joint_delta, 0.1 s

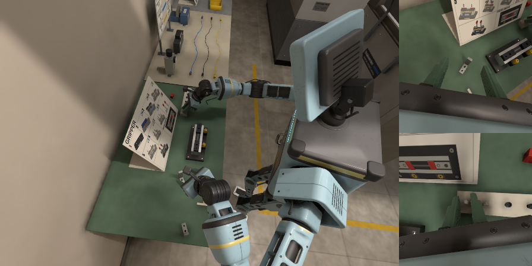R joints 64 19 -51 69 -131 63 1, 648 -118 44, 47 32 -82, 56 -83 0, 20. L joints 47 85 -30 137 -110 61 33, 409 317 236, 62 -24 -74, -36 -93 0, 62. Torso joints 507. Base. Camera 290 547 984, 18 -50 -85, -90 -43 6

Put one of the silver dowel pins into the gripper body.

R499500500498499497499500 B500500500
